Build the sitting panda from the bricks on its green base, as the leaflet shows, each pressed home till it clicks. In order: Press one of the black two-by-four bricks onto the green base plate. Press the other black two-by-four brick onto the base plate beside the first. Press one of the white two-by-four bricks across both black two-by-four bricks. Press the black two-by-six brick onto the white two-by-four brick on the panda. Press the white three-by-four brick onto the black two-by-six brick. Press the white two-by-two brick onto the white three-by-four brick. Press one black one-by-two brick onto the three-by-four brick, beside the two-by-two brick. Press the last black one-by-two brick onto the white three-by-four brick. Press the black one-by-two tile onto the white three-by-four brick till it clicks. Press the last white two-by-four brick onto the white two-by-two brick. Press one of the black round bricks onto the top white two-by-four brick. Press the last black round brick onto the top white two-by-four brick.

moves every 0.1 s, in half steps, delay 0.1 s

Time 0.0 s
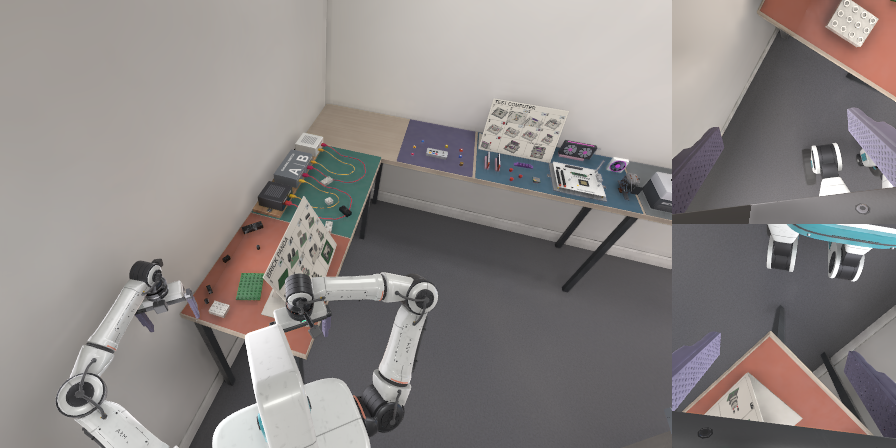C546 R486743361500600500407500463128e560689370 L381765385500600500593500537128e370710312

hold
R500496500 L500496500
R500488500e500488500 L500488500e500488500
R500476500e500474500 L500474500e500474500
R500464500e500464500 L500464500e500464500
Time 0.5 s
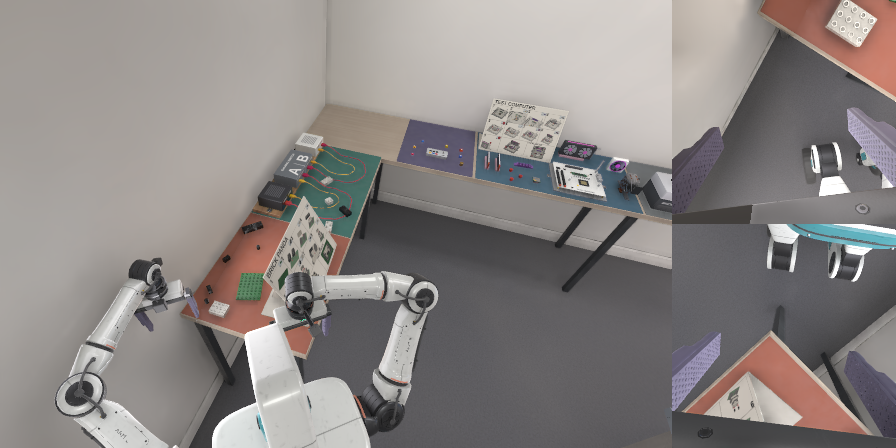C546 R486740361500600500407500463128e560688370 L381763385500600500593500537128e370709312

R500454500e500460500 L500456500e502460501
R500448500e498458499 L500450500e502456501
R500456500e498458499 L500454500e502458501
R500462500e500460500 L500460500e500460500
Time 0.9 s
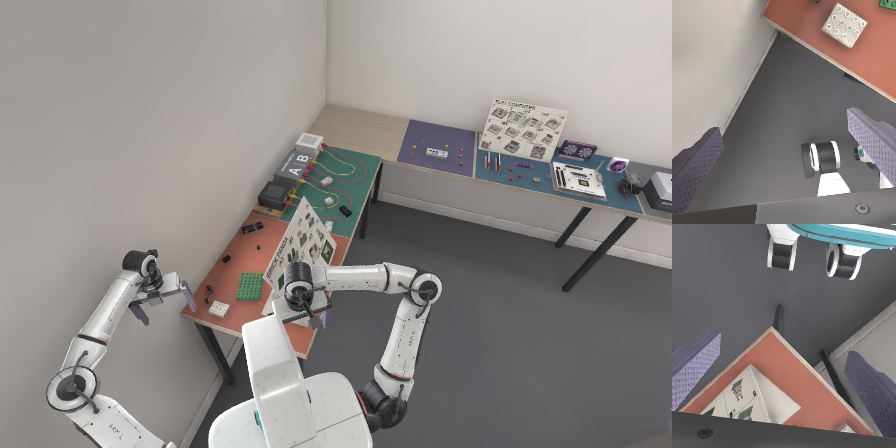C546 R486730361500600500407500463128e560679369 L381753385500600500593500537128e371700312

R500462500e500460500 L500462500e500460500
R500460500e500460500 L500460500e500460500
R500460500e500460500 L500458500e500460500
R500462500e500460500 L500462500e500460500
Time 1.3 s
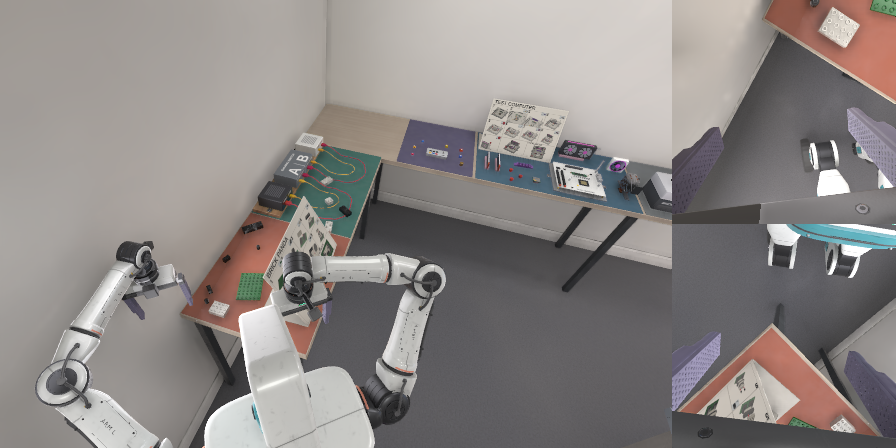C546 R486721361500600500407500463128e560670369 L381743385500600500593500537128e371691312

R500462500e500460500 L500464500e500462500
R500462500e500462500 L500462500e500462500
R500462500e500462500 L500462500e500462500
R500462500e500462500 L500462500e500462500
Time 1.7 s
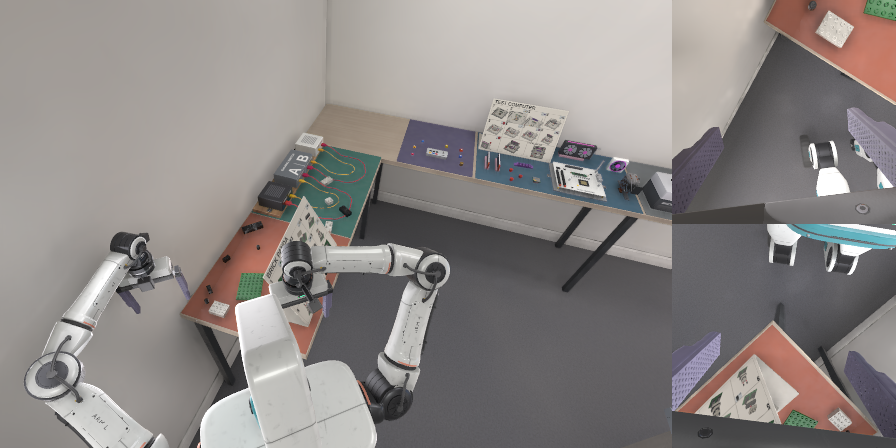C546 R486713361500600500407500463128e560661369 L381735385500600500593500537128e371682312

R500464500e500462500 L500464500e500462500
R500462500e500462500 L500462500e500462500
R500464500e502462501 L500464500e500462500
R500470500e501462503 L500470500e498464499
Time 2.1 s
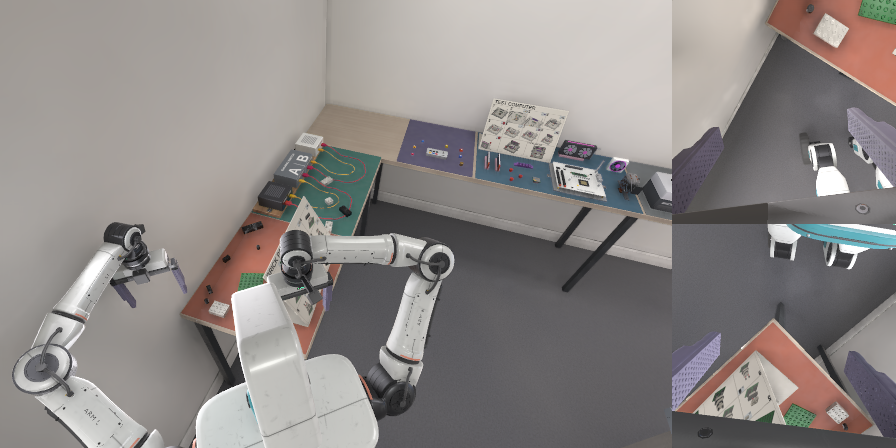C546 R486704361500600500407500463128e560653369 L381726385500600500593500537128e371673312

R500482500e501472503 L500482500e496474498
R500494500
hold
hold
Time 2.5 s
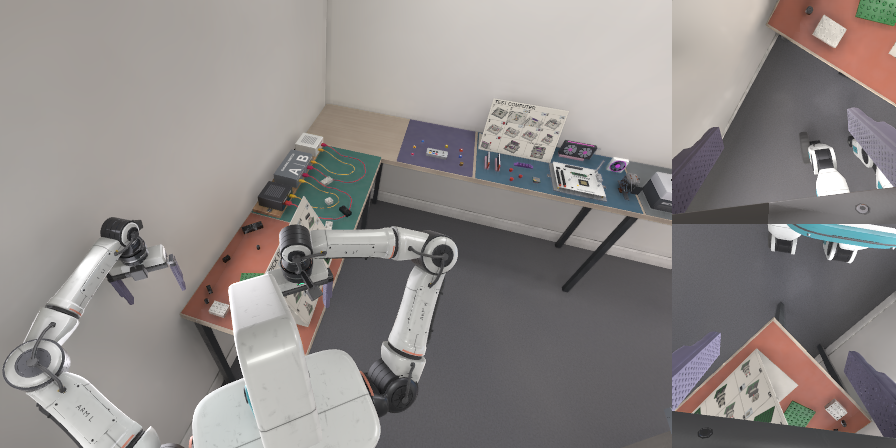C546 R486701361500600500407500464128e560647370 L381723385500600500593500537128e370668312

hold
hold
hold
B500500496
B500500490
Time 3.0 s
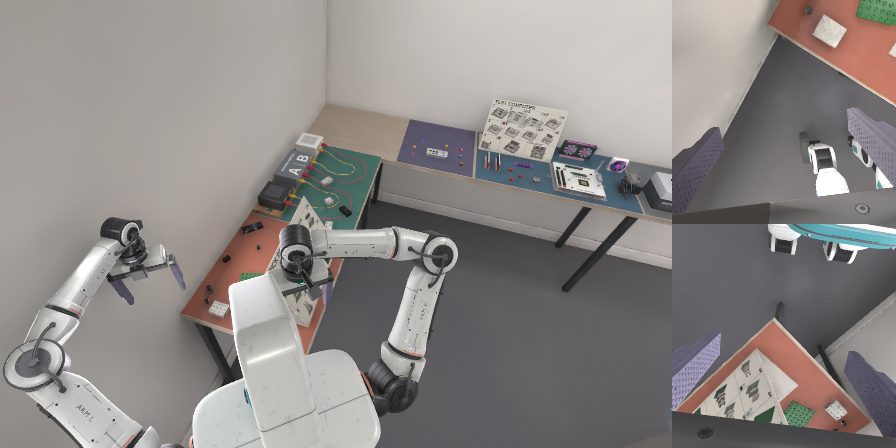C546 R486701361500600500407500463128e560647370 L381723385500600500593500537128e370668312

B500500484
B500500479
L502500501 B500500473
B500500467
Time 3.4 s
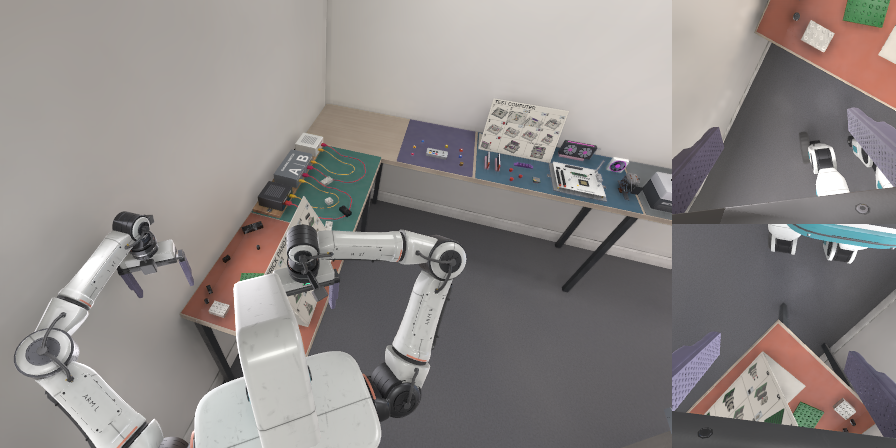C546 R490701361500600500405500469128e564647366 L387723391500600500595500532128e372668317

R502500501 B500500461
B500500456
B500500452
L502500500 B500500447
